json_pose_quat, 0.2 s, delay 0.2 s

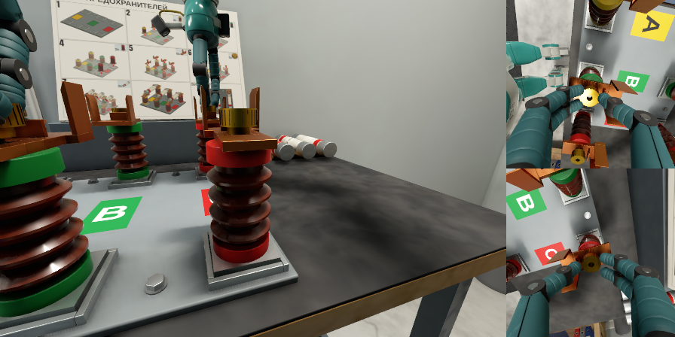R 571 -147 159, 1 -1 -100, 91 -41 1, 26, tips 0 -22 145, 12 21 147, -12 21 146. L 351 38 151, 0 0 -100, 100 -5 0, 19, tips 0 19 145, 12 -17 146, -12 -18 146. Base. Camera 179 -43 142, 85 -44 -29, -46 -89 0
{"right": {"position": [0.571, -0.147, 0.159], "rotation": [0.006, 0.839, 0.544, 0.003], "gripper": 0.026, "thumb": [0.000, -0.022, 0.145], "index": [0.012, 0.021, 0.147], "middle": [-0.012, 0.021, 0.146]}, "left": {"position": [0.351, 0.038, 0.151], "rotation": [0.002, -0.726, -0.688, -0.001], "gripper": 0.019, "thumb": [0.000, 0.019, 0.145], "index": [0.012, -0.017, 0.146], "middle": [-0.012, -0.018, 0.146]}, "base": [0.000, 0.000, 0.000]}

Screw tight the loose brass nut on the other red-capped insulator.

{"right": {"position": [0.571, -0.148, 0.153], "rotation": [0.004, 0.690, 0.723, -0.002], "gripper": 0.017, "thumb": [0.000, -0.016, 0.144], "index": [0.012, 0.015, 0.146], "middle": [-0.012, 0.016, 0.146]}, "left": {"position": [0.351, 0.037, 0.151], "rotation": [0.001, -0.961, -0.275, 0.002], "gripper": 0.004, "thumb": [0.000, 0.013, 0.143], "index": [0.012, -0.013, 0.144], "middle": [-0.012, -0.012, 0.144]}}
